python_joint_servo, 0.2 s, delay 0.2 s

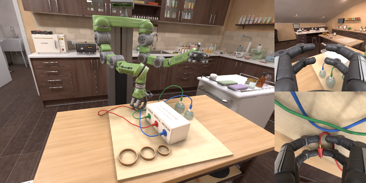R joints -14 32 47 20 138 122 -150, 634 -59 9, 1 -1 -100, 54 -84 1, 11, tips 19 -8 131, 18 18 129, -18 12 130, -18 -12 130. L joints 33 0 74 44 103 -81 52, 676 306 329, 83 -56 2, -56 -83 -2, 20, tips 19 18 131, 18 -18 130, -18 -18 131, -18 18 131. Torso joints 665. Base. Camera 1339 -356 479, -85 34 -41, 35 94 5
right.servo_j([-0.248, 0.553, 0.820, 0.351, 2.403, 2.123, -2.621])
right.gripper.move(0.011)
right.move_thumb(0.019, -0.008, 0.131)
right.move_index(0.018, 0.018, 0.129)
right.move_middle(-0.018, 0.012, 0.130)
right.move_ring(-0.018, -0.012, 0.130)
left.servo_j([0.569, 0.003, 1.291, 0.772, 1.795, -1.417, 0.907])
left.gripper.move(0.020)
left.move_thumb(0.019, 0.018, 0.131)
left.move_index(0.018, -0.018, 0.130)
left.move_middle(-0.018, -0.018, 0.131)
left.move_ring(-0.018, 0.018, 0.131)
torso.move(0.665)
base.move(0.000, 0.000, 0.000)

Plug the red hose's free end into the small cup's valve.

right.servo_j([-0.247, 0.559, 0.824, 0.341, 2.398, 2.136, -2.629])
right.gripper.move(0.000)
right.move_thumb(0.019, 0.014, 0.112)
right.move_index(0.018, -0.016, 0.104)
right.move_middle(-0.018, -0.022, 0.100)
right.move_ring(-0.018, 0.022, 0.100)
left.servo_j([0.569, 0.001, 1.292, 0.773, 1.795, -1.418, 0.908])
left.move_index(0.018, -0.018, 0.131)
left.move_ring(-0.018, 0.019, 0.131)
